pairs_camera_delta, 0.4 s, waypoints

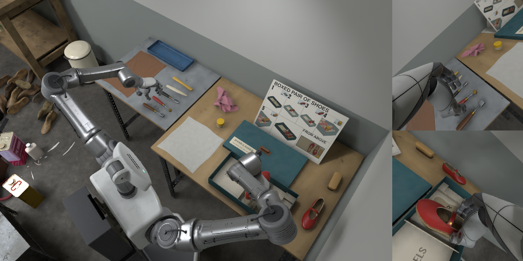R 283 273 1440, -17 39 91, 75 64 -13, 41, tips 14 22 134, 25 80 135, 7 78 135, -11 78 132. L -233 -194 1689, 5 54 84, -78 55 -31, 45, tips 14 -20 134, 25 -81 135, 6 -81 135, -11 -82 131. Base. Camera 1493, -4 -54 -84

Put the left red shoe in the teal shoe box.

R: position x=-1 y=+13 z=+14 rotation rx=-0.1 ry=-0.1 rz=+0.1 grip=-15 thumb thumb_x=+3 thumb_y=+32 thumb_z=-10 index index_x=-1 index_y=-18 index_z=-4 middle middle_x=+0 middle_y=-9 middle_z=-2 ring ring_x=+0 ring_y=-5 ring_z=-1 | L: position x=+0 y=+0 z=+0 grip=+1 thumb thumb_x=+0 thumb_y=+0 thumb_z=+0 index index_x=+0 index_y=+0 index_z=+0 middle middle_x=+0 middle_y=+0 middle_z=+0 ring ring_x=+0 ring_y=+0 ring_z=+0 | base forward=+0 left=+0 turn_left=+0.0
